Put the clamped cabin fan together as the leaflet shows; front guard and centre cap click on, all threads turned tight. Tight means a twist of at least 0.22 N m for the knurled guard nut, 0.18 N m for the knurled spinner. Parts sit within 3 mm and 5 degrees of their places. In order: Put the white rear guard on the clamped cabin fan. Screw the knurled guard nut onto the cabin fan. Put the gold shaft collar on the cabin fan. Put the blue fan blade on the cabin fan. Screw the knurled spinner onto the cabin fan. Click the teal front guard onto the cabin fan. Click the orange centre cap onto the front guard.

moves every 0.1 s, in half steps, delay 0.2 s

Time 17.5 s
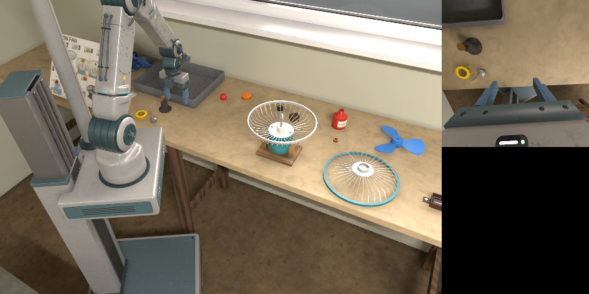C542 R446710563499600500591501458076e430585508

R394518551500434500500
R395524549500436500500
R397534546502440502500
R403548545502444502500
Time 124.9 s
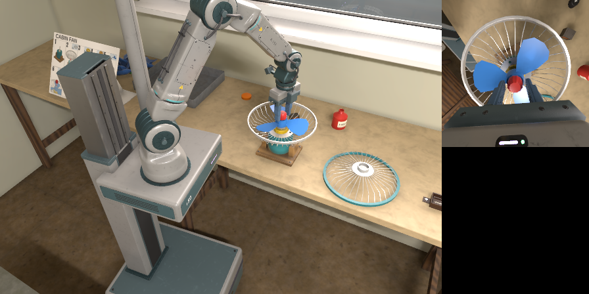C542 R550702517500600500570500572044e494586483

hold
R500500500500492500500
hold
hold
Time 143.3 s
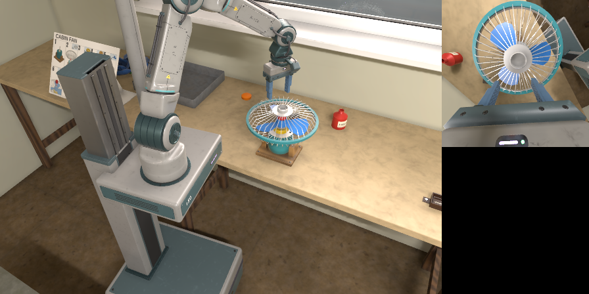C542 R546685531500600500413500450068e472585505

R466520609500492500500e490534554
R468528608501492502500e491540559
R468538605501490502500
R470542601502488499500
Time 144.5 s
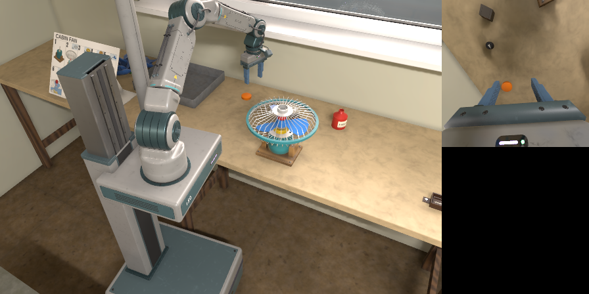C542 R529708593500600499425499434068e471614537

R479586573500492500500
R481588561501494502500
R488582541
R494568522503498500500
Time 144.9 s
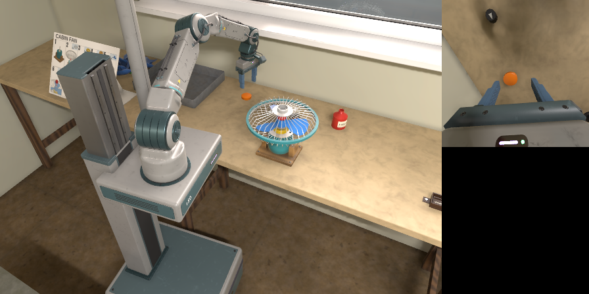C542 R524724609500600499429499429068e473631546

R499540508502498499500
R501518502
hold
R502502499
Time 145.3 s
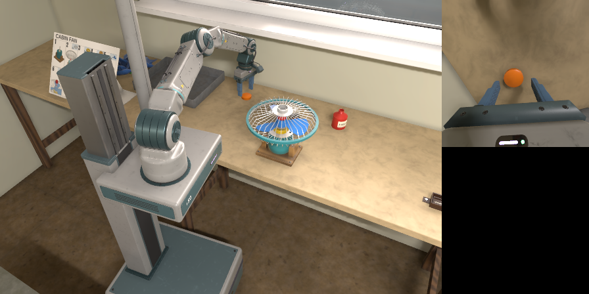C542 R522737615500600499431499428068e476644550

hold
hold
hold
hold
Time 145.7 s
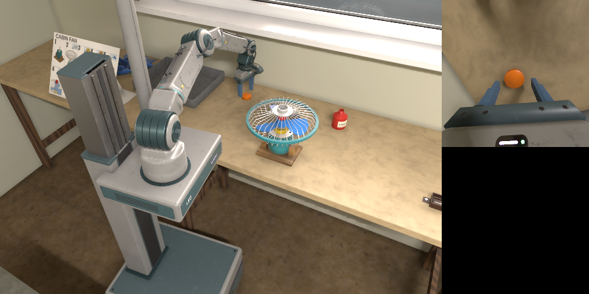C542 R522738615500600500431500427068e476644550

hold
R500502500
R502504499
R502508499
R503510500
R503510500
R503508500
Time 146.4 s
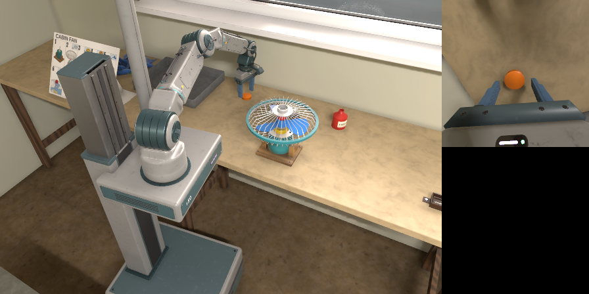C542 R523739615500600500431500427068e476645550

R502508499
R499510498
R499512498
R500510500
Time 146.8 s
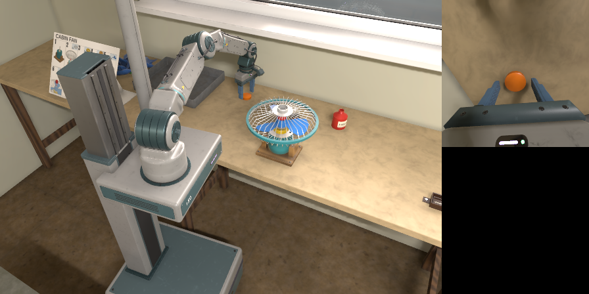C542 R523741615500600500431500427068e477647550

R500508500
R500506500
hold
hold
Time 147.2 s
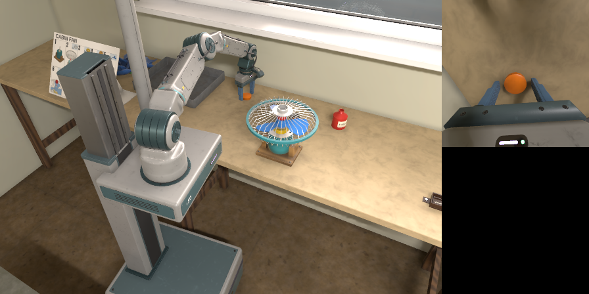C542 R523743615500600500431500427068e477648551

R500498500500500500460
R500498500500500500460
R500500500500500500460
R500500500500500500490
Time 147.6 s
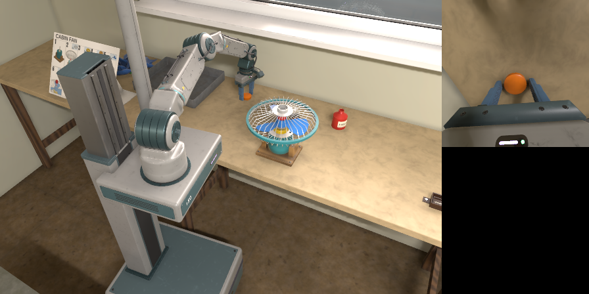C542 R523743615500600500431500427047e477648551

R500500500500500500490
R500500500500500500490
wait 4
R500470497e489480498
R503440490
R507412475
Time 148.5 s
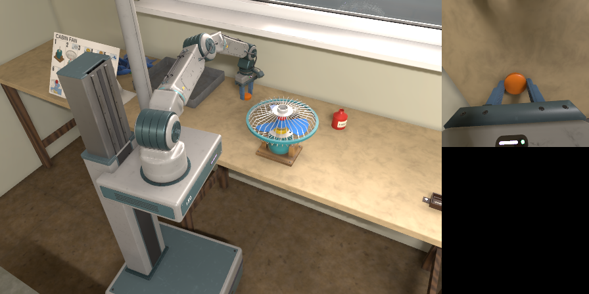C542 R523743615500600499431499427047e477648551

R512408456
R517404443500500500500
R519408431
R521416425
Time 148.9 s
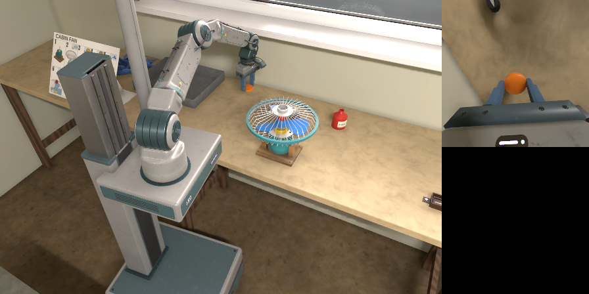C542 R525726609500600500431500427047e474635548

R525422419
R526426417
R525428412
R525432409
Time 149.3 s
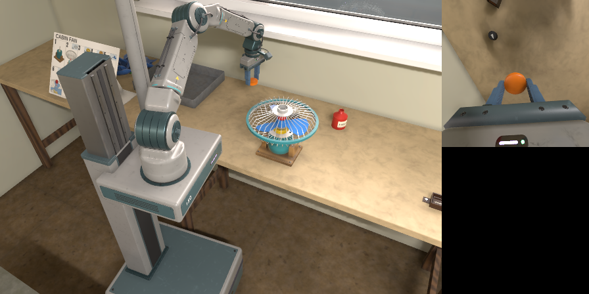C542 R529710594500600500431500427047e473617539

R527434408e492438446
R528440407
R527444405
R528450400
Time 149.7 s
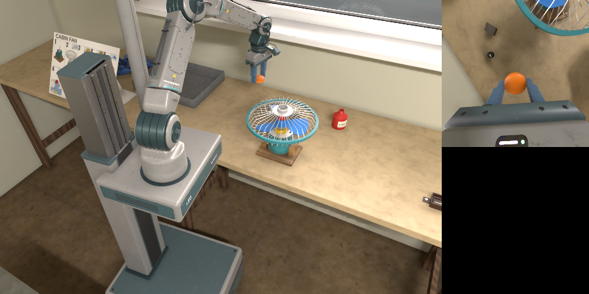C542 R534695573500600500431500428047e471599525

R530456396
R530464396
R532472395
R532478392
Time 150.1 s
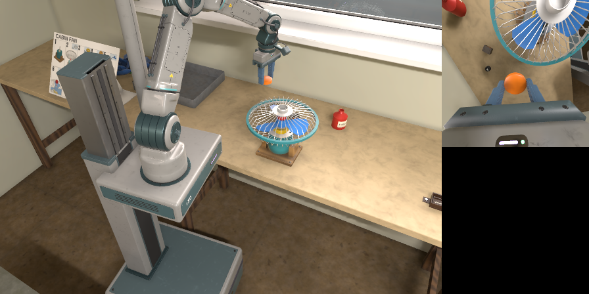C542 R539687556500600500431500427047e472592516

R532484392
R532492392
R530498396e508486464
R523510413
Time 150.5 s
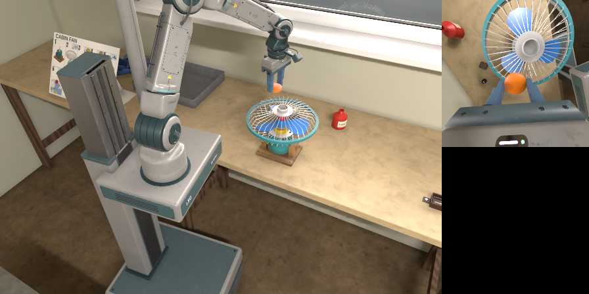C542 R545683534500600500431500427047e473585504

R517518438
R509518466
R505512486
hold
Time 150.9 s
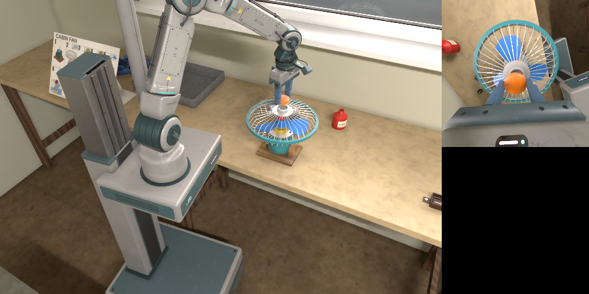C542 R549685518500600500431500428047e476583499

hold
hold
hold
hold
R500502500
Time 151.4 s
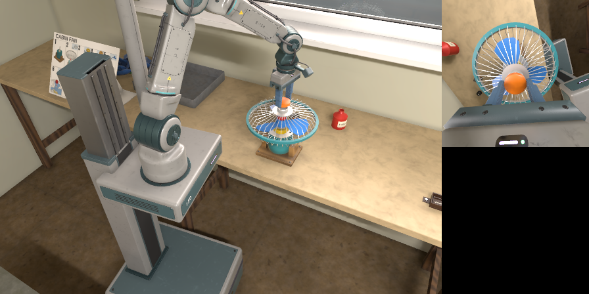C542 R550686517500600500431500428047e476584499

R500506500
R498510501
R498510501
R499510498
R499510498
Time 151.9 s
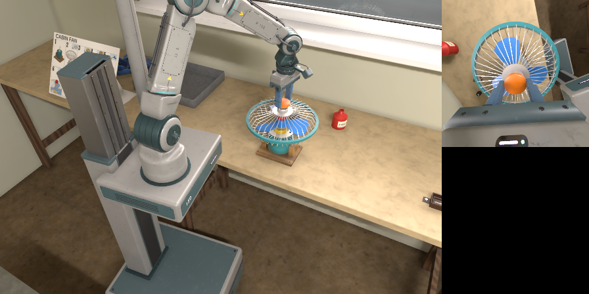C542 R550688518500600500431500428047e477584499

R500512500
R500510500
R500510500
R499510498
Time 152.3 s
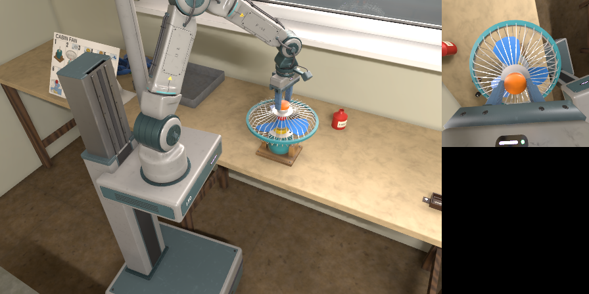C542 R549690518500600500431500427047e477585500

R500510500
R500512500
R500512503
R498510501
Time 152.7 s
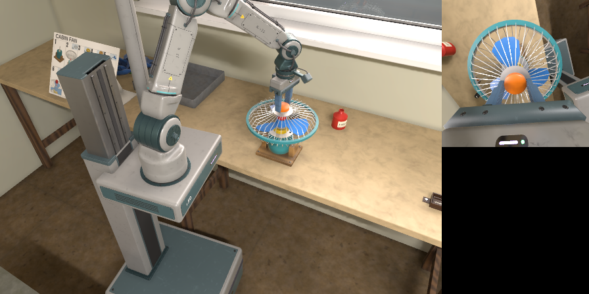C542 R550692517500600499431499428047e478585501

R498510501
hold
hold
hold
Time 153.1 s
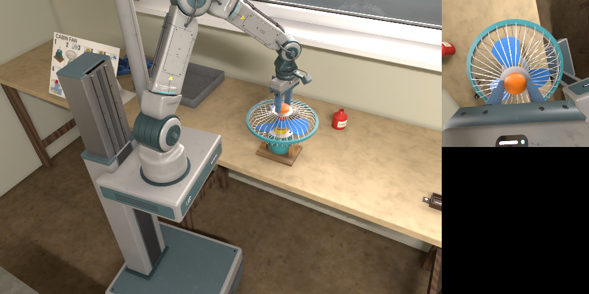C542 R550693517500600500431500428047e479585501

R500502503
R500496503
hold
hold
R500500500500500500500
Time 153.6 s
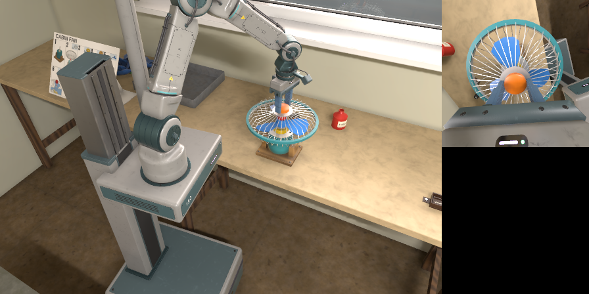C542 R550693517500600499431499428047e479586501

hold
hold
hold
R498500501500500500517
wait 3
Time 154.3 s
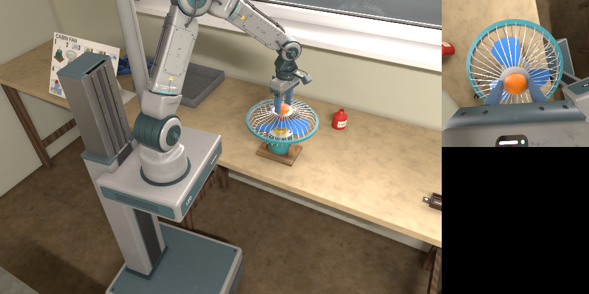C542 R549693517500600499431499428064e479585501

R502498499
R500480500
R500458500502500499500
R498434501
R500418500
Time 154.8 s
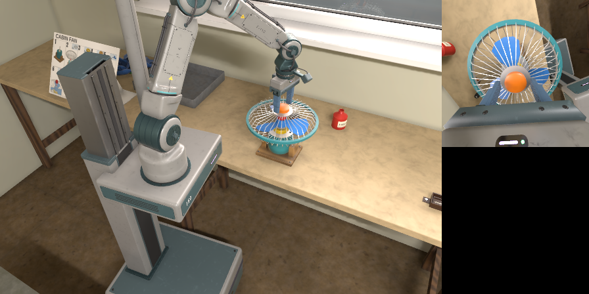C542 R550690517500600499431499428064e478585501

R501412502
R500414500
R500430500
R500448500
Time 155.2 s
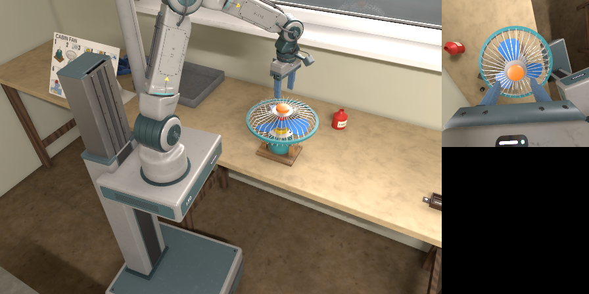C542 R549674518500600500431500428064e473581494

R500470500
R500486500
R500496500
hold
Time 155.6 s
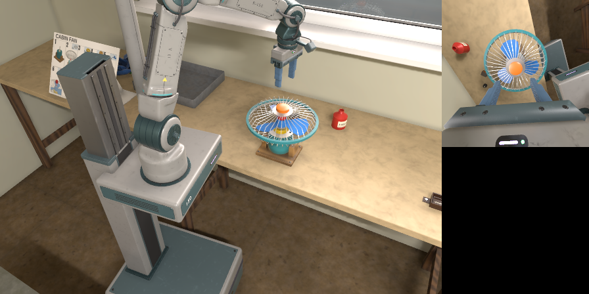C542 R549665517500600500431500428064e471579491

hold
hold
hold
hold
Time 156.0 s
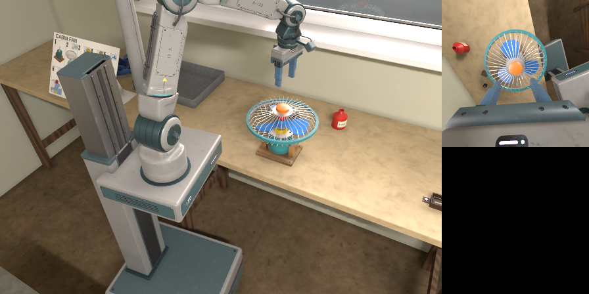C542 R550665517500600500431500428064e471579491

hold
hold
hold
hold
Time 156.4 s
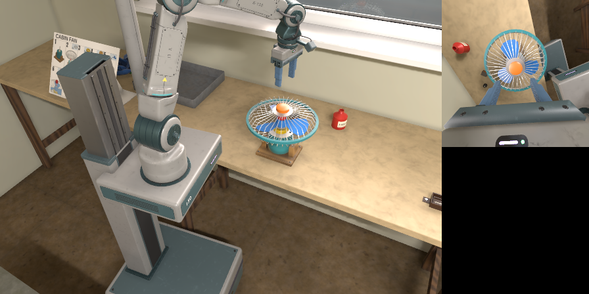C542 R550665517500600500431500428064e471579491

done
